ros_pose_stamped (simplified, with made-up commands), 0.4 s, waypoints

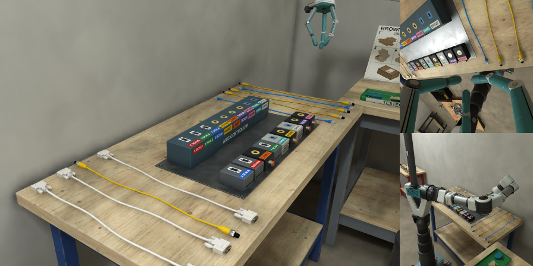R 309 -500 278, 5 55 -83, -97 -18 -17, 22, tips 0 -17 199, 15 8 200, -15 8 200. Base. Camera 534 947 532, 15 -90 -41, -99 -17 0
pose: {position: {x: 0.3094, y: -0.4995, z: 0.2784}, orientation: {x: -0.751, y: 0.594, z: 0.160, w: 0.242}}
gripper: {position: 0.0219}
thumb: {thumb_x: 0.0000, thumb_y: -0.0172, thumb_z: 0.1994}
index: {index_x: 0.0153, index_y: 0.0084, index_z: 0.1996}
middle: {middle_x: -0.0153, middle_y: 0.0084, middle_z: 0.1996}
base: {forward: 0.0000, left: 0.0000, turn_left: 0.000}

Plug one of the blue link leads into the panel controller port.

pose: {position: {x: 0.3301, y: -0.4565, z: 0.2351}, orientation: {x: -0.906, y: 0.272, z: 0.149, w: 0.287}}
gripper: {position: 0.0221}
thumb: {thumb_x: 0.0000, thumb_y: -0.0175, thumb_z: 0.1998}
index: {index_x: 0.0153, index_y: 0.0085, index_z: 0.1989}
middle: {middle_x: -0.0153, middle_y: 0.0085, middle_z: 0.1989}
base: {forward: 0.0002, left: -0.0002, turn_left: 0.000}
